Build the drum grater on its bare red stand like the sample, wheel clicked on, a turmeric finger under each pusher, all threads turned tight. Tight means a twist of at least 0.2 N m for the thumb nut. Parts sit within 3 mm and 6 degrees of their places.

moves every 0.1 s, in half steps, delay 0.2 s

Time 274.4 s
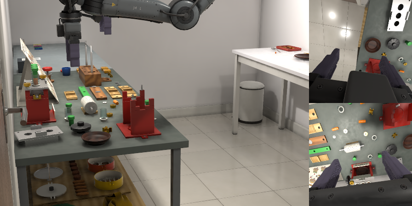C516 R449558735500600500528500404094e475461797 L435568618500600500472500596094e523529628

hold
L503502495
L510512474498496501500
L526526439494490502500
L545542399490484503500
L564548368485482505500
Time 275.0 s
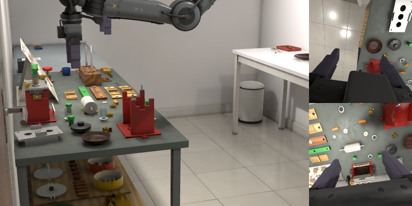C516 R449558735500600500528500404094e475461797 L436570614500600499469501595094e524530627

L582548345478480505500
L599540333475480506500
L609524330470482505500
L610508340468486504500
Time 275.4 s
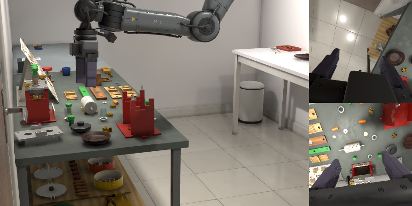C516 R449558735500600500528500404094e475461797 L452580584497599486456512589094e537538616

L603492359470490504500
L589482385472494503500
L568478413475498502500
L548480440484500501500
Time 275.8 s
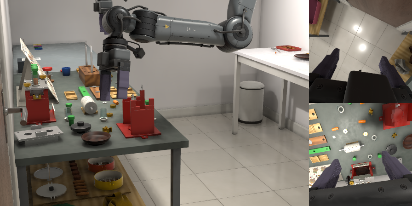C516 R449558735500600500528500404094e475461797 L475581551496593463447529580094e560543600

L526488469492500501500
L509496489496500499500
hold
hold
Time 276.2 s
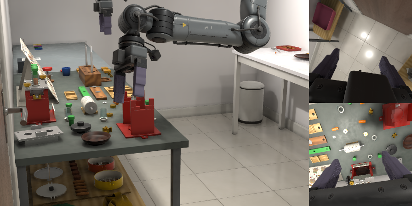C516 R449558735500600500528500404094e475461797 L483577539495588454447537576094e571542594

R501512489499488504460
R499526477500476506460
R500540466499464511460
R498548456499454515500
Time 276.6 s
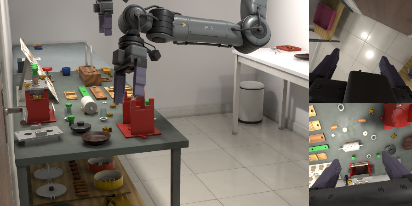C516 R449561732498600500537501407094e474463795 L484577540495588453447538576094e571542593

R499554452499450517460
R497554451499450517460e482522464
R497554453499450517460e482520464
R499552452499450515465
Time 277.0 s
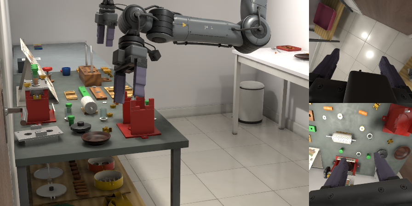C516 R449571724488599497564506423054e471466790 L484577539496588453447538576094e571542593

R500552449499448515500
R500552449499448517500
R498554450499448517500
R500554449499448515500
